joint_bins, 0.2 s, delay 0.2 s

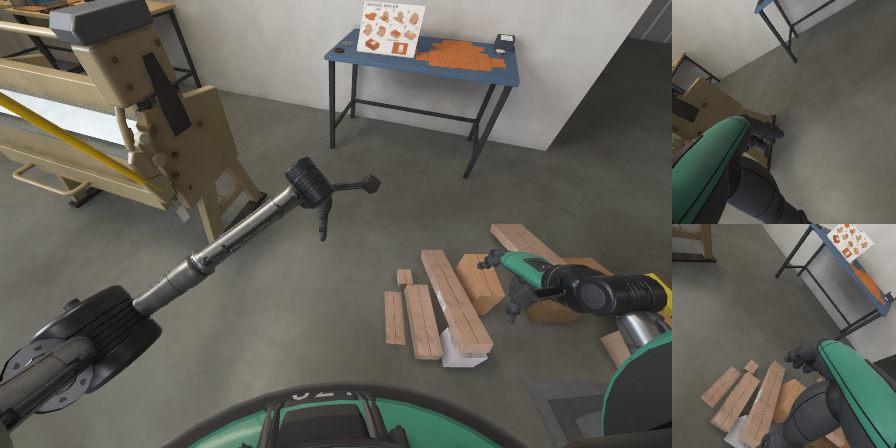R joints -39 23 26 134 35 -64 -1, 297 -358 193, 0 0 -100, 100 0 0, 96, tips 15 -12 123, 21 106 124, 4 106 125, -13 107 122, -28 104 102. L joints 40 14 -56 95 10 -85 56, 497 -9 230, 0 0 -100, -100 0 0, 96, tips 15 12 123, 21 -106 124, 4 -106 125, -13 -107 122, -28 -104 102. Torso joints 447. Base. Head -5 50. Camera 77 -6 701, 64 -6 -77, -9 -100 0

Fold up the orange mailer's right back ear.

128 128 128 128 129 128 128 255 128 128 128 128 128 128 128 128 128 128 128 128 128 128 128 128 127 128 128 128 128 128 255 128 128 128 128 128 128 128 128 128 128 128 128 128 128 128 128 162 137 122 128 128
